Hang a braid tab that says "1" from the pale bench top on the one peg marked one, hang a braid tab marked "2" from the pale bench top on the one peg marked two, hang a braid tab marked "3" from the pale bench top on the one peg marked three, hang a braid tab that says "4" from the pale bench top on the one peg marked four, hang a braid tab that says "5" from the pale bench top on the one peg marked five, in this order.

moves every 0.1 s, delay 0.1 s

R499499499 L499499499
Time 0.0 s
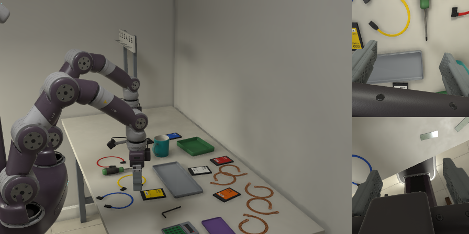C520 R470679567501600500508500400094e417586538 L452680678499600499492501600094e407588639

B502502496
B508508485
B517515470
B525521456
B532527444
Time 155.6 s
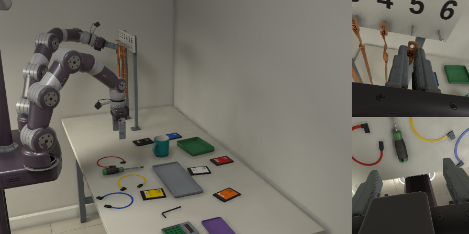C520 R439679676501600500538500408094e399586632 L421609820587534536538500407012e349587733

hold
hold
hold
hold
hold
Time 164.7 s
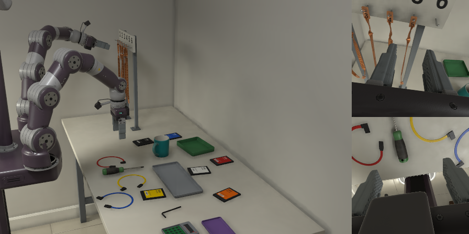C520 R439679676501600500538500408094e399586632 L408607815587535536538500408040e343583727

hold
hold
hold
hold
hold
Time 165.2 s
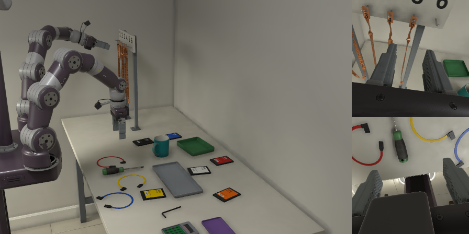C520 R439679676501600500538500408094e399586632 L408607815587535536538500408040e343583727

hold
hold
hold
hold
hold
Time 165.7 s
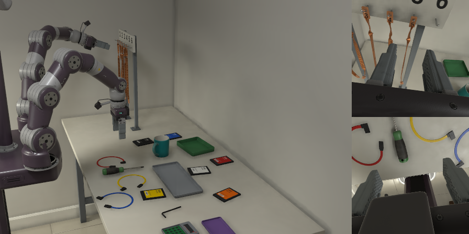C520 R439679676501600500538500408094e399586632 L408607815587534536538500408040e343583727

done
